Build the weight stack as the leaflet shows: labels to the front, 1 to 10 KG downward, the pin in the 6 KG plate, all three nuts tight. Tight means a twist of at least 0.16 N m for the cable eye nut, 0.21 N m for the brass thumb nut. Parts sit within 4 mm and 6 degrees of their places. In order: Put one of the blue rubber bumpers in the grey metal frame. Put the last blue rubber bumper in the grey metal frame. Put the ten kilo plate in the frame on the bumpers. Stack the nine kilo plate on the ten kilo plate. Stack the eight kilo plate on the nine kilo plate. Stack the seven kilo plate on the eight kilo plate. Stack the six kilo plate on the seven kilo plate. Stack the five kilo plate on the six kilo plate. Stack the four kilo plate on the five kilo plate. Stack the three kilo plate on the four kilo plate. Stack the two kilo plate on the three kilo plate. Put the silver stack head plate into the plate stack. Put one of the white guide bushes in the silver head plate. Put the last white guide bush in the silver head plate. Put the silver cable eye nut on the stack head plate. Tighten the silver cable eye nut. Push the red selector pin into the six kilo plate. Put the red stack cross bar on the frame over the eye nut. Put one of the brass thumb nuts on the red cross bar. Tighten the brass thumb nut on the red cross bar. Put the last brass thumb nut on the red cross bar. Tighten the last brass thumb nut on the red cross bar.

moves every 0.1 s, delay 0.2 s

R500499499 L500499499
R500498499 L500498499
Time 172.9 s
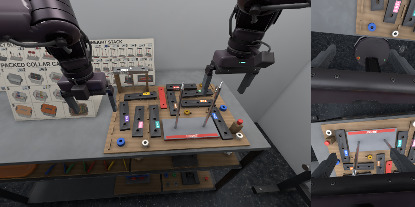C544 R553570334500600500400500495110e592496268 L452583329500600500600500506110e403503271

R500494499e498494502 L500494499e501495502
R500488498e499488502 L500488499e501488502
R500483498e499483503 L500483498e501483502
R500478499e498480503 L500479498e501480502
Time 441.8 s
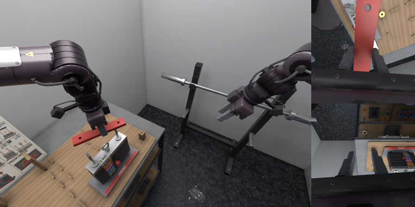C544 R565605340466592520455503411034e625554263 L451609327500600500452500588035e395520280

B501499508
B502497520
B503495535
B505494547
B506493557
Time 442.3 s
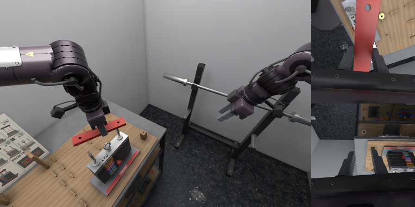C544 R565605340465592520455503411034e625554266 L451609327500600500452500588035e394520279

B507492565
B507491570
B508490570
B507491568
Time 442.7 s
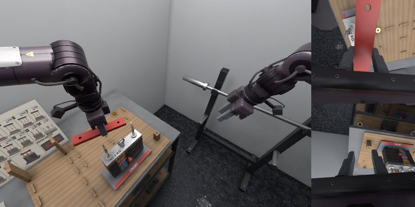C544 R565605340465592520455503411034e624554267 L451609327500600500452500588035e394520278

B507492564
B506493556
B505494545
B503496533
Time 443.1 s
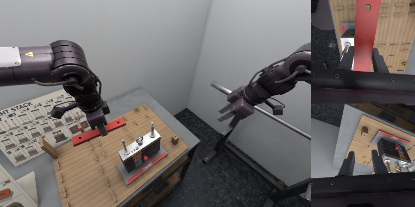C544 R565605340466592520455503411034e625554266 L451609327500600500452500588035e394520278

B502498519
hold
hold
hold
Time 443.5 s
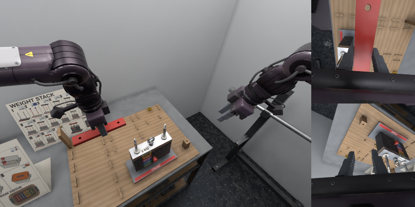C544 R565605339466592520455503411034e626554263 L451609327500600500452500588035e395520280

hold
hold
hold
hold
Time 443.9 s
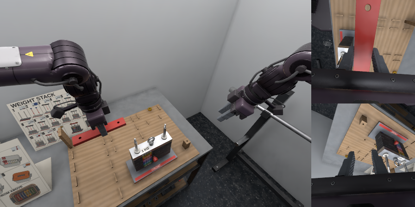C544 R565605340466592520455503411034e625554263 L451609327500600500452500588035e395520280

hold
L511500499
L524502501
L538504503
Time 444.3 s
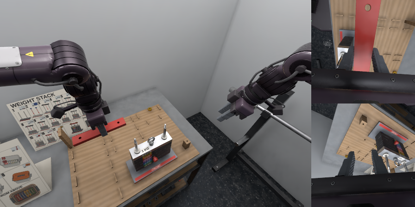C544 R565605340466592520455503411034e625554263 L451609327500600500452500588035e395520280

L549504505
L555505505
L557505505e547501525
L553505504e547502520
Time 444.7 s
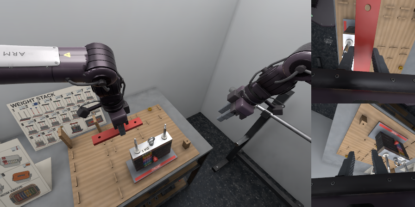C544 R565605340466592520455503411034e625554263 L473611329500600499452500588035e412521292

L547504503
L534503502501500499500
L521501501
L509500500
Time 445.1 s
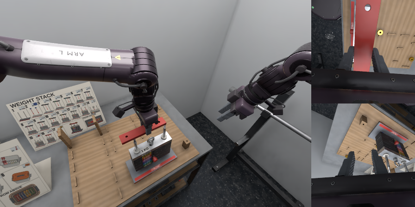C544 R565605339465592520455503411034e624554263 L494614331500600500452500588035e429522299

hold
hold
hold
L500502499500500501500
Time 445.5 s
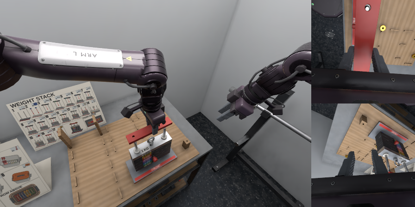C544 R565605340466592520455503411034e625554263 L497614331500600500452500588035e432522299

L500505500500499501500
L500506500
L499506499
L498508498
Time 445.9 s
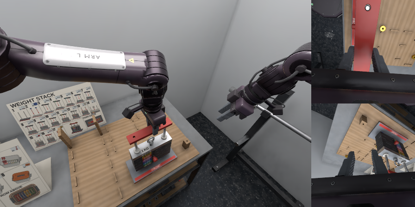C544 R565605340465592520455503411034e625554263 L497616331500600500451500587035e433523300

L499511498
L499510498
L499507499
L499503499
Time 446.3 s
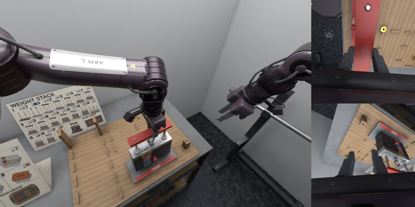C544 R565605340466592520455503411034e625554263 L497620331500600500452500587035e433525301

L499500498
hold
hold
L499499499500500500511
hold
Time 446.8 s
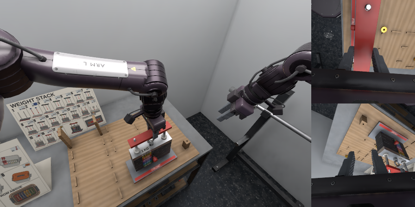C544 R565605340466592520455503411034e625554263 L497622331500600500452500587035e433527301

hold
hold
hold
hold
L498498498
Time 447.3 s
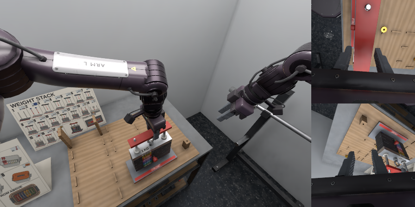C544 R565605340465592520455503411034e625554263 L497622331499600500452500587046e434527301

L498487499
L498476500500499500500
L495473505500493500500e501485494
L492476512500485499497e502483492
L490487517500479498500e500493496
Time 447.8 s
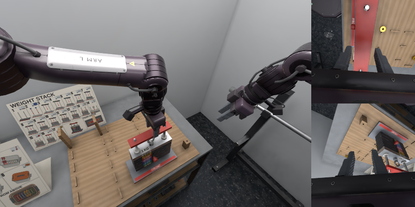C544 R565605340465592520455503411034e625554263 L497615332500600500450500586046e433522299

L489499518500475498500
L490510515499472498500
L492516512500472498500
L494521509500473498500
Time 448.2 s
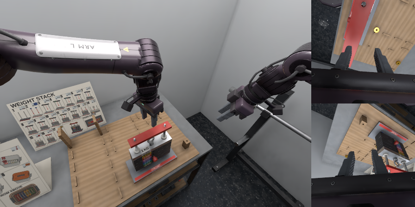C544 R565605340465592520455503411034e625554263 L493611340502600500423502564043e431523300

L495523507500473498500
L495524506500473498500
L496525505500473498500
L496527505500472498500
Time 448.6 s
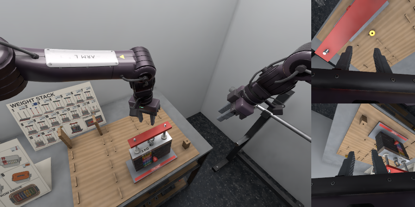C544 R565605339466592520455503411034e625554263 L491621344505600500404505526043e428532302

L496527505500472499500
L496527505500473499500
L496528504499473499500
L495529504499473500500
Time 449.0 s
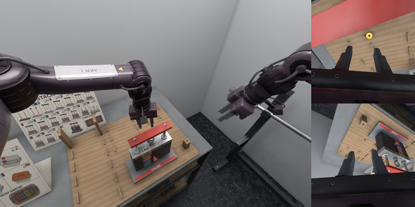C544 R565605339466592520455503411034e625554263 L490634347507600502402507483043e427542305

L496529504499473501500e510520504
L497528503499473501500
L496528503499473501500
L495529503499472501500
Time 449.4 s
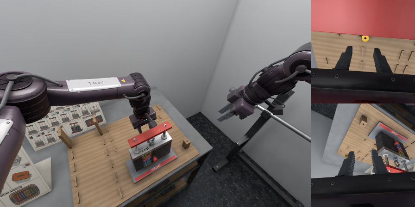C544 R565605339466592520455503411034e625554263 L488647350505600503417506444043e429552306

L496529503499472501500
L496528503499473501500
L496528503499473501500
L496529503499473501500
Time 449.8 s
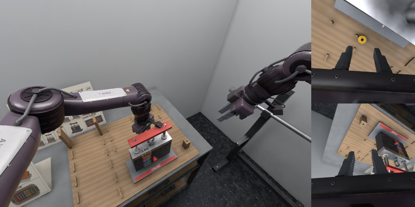C544 R565605339466592520455503411034e625554263 L487660352502600502448503414043e433562306

L496528503499474501500
L497522503499479500500
L497516501499484500500
L497508500500491500500
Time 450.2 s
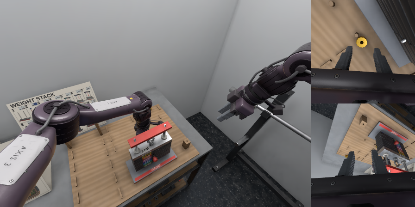C544 R565605339466592520455503411034e625554263 L485672353500600500483500402043e438570305

L499501499
hold
hold
L499508499
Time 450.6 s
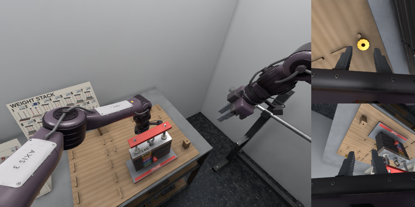C544 R565605339466592520455503411034e625554263 L485676354500600500498500400043e440574304

L499516498
L499517498
L499514499
L499511498
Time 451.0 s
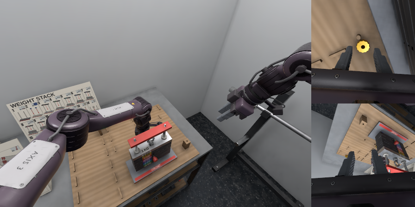C544 R565605339466592520455503411034e625554263 L485681354500600500498500400043e443577304

L499508498501500500460
L499504498501500500460
L499501498500500500460
hold
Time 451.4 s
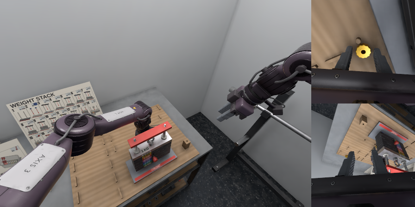C544 R565605339466592520455503411034e625554263 L485686354500600500498500400043e445580303

hold
L499498499500500500465
hold
hold
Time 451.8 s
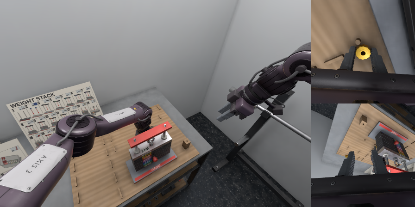C544 R565605339466592520455503411034e625554263 L485686354500600500498500400030e445580303

L498497498
L497487497
L495475496500498500500
L489463493500491500500e473478505
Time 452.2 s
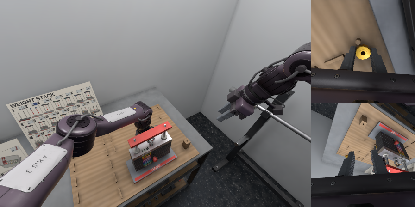C544 R565605339465592520455503411034e625554263 L485685354500600500497500400030e443579303

L483454489500485500500
L478448487500482500500
L476446486500480500500e463472497
L477445486499479500500e471460497
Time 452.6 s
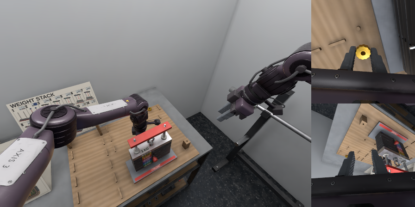C544 R565605339465592520455503411034e625554263 L479668351500600501514501401030e427568304

L480445484499479500500e476451495
L486444481499478500500e481448492
L493445478499476500500e489447490
L504447474499475500500e498447489
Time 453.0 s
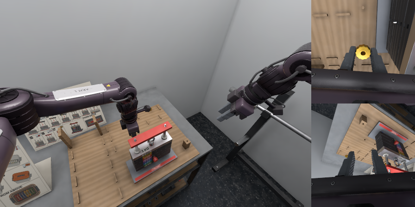C544 R565605339465592520455503411034e625554263 L471644346500600501544501410030e414548301

L514451471499476500500e507450489
L522459471499478500500e515457491
L526468474499481500500e516472495
L523478480499486500500e515483498
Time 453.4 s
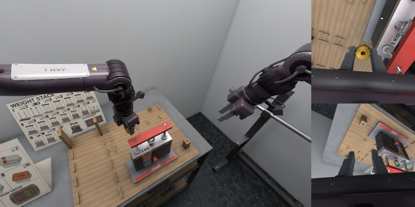C544 R565605340465592520455503411034e625554263 L474621335500600501574501432030e415526296

L516487487499491500500e513486498
L508494493e508491499
L501498496500499499500e503498500
hold
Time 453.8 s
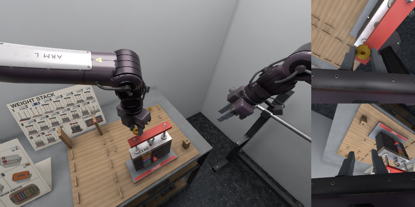C544 R565605340465592520455503411034e625554263 L483613327499600500585501447030e419520295

hold
L496500494500500500500
L494501490
L492501488
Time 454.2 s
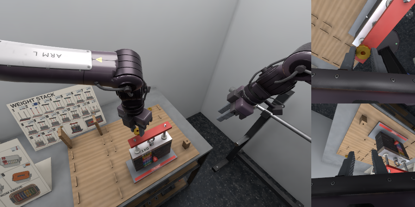C544 R565605340466592520455503411034e625554263 L483613327500600500585500448030e418520295

L492502488500499500500
L495504492
L497505496
L499506498
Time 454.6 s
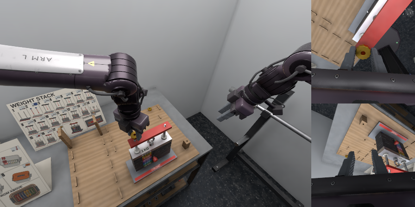C544 R565605340465592520455503411034e625554263 L480614322500600500586500448030e415521294

L499506498
hold
hold
hold
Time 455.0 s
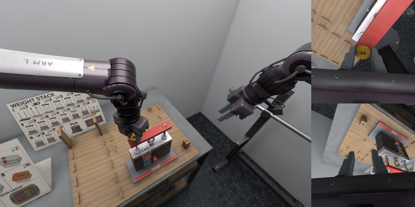C544 R565605340465592520455503411034e625554263 L480617322500600500586500448030e415522294

L498499499500525500500e504494499
L498499499500549500500
L498499499500557500500e507488496
L499499499500558500500
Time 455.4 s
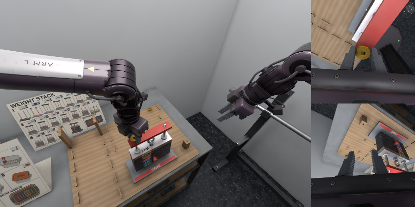C544 R565605340465592520455503411034e625554263 L480617322500600500569500428030e416520294

L499499499500558500500e508488496
L499499499500557500500
L499499499500557500500e509487495
L499499499500558500500
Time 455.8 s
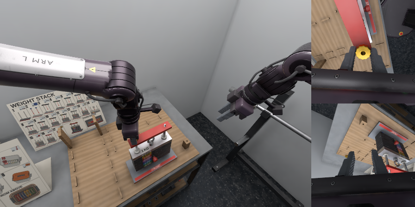C544 R565605340466592520455503411034e625554263 L480617322500600500487500401030e419514292

L499499499500558500500e511487494
L499499499500557500500
L499499498500557500500
L499499498500557500500
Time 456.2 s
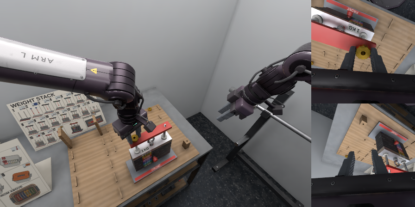C544 R565605340466592520455503411034e625554263 L480617322500600500415500447030e423508288

L499499498500557500500e506495498
L499499498500558500500e502500501
L499499498500558500500
L498499498500557500500e501501502
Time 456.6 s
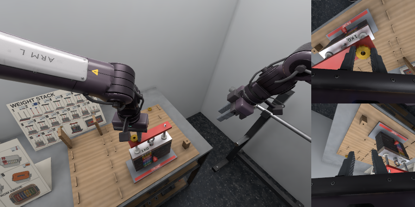C544 R565605340465592520455503411034e625554263 L480617322500600500402500521030e424506287

L498499498500557500500
L498499498500557500500e501502502
L498499498500558500500e500504503
L498499498500558500500e502502502
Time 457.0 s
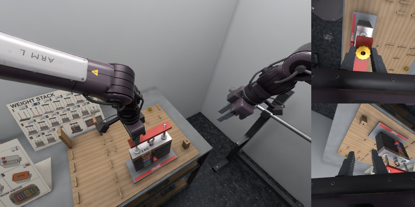C544 R565605340465592520455503411034e625554263 L480617322500600500466500594030e425506287

L498499498500557500500e502502502
L498499498500557500500
L498499498500557500500
L498500499500553500510
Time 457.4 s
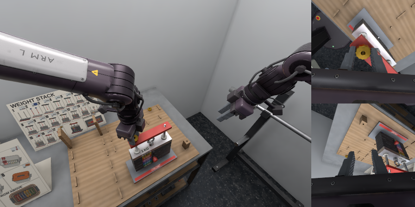C544 R565605340465592520455503411034e625554263 L480617322500600500551500586030e425505286

L498500499500533500507
L498499499500511500500
hold
L499500499500496500500
